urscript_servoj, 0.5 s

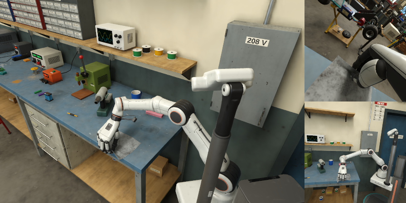R joints -43 40 71 12 87 -129, 432 529 918, 2 -2 -100, -70 72 -2, 0, tips 21 59 173, 30 79 176, 6 81 176, -18 79 172, -40 82 155. Torso joints 463. Camera -478 450 1824, 84 -15 -53, -17 -99 2
servoj([-0.7590, 0.7041, 1.2425, 0.2142, 1.5151, -2.2494])
rq_move(255)
set_thumb([0.021, 0.059, 0.173])
set_index([0.030, 0.079, 0.176])
set_middle([0.006, 0.081, 0.176])
set_ring([-0.018, 0.079, 0.172])
set_little([-0.040, 0.082, 0.155])
set_torso([0.463])

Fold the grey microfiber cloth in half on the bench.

servoj([-0.7234, 0.7226, 1.2534, 0.2922, 1.5489, -2.3339])
rq_move(244)
set_thumb([0.022, 0.053, 0.176])
set_index([0.030, 0.080, 0.178])
set_middle([0.006, 0.082, 0.177])
set_ring([-0.018, 0.078, 0.172])
set_little([-0.039, 0.081, 0.155])
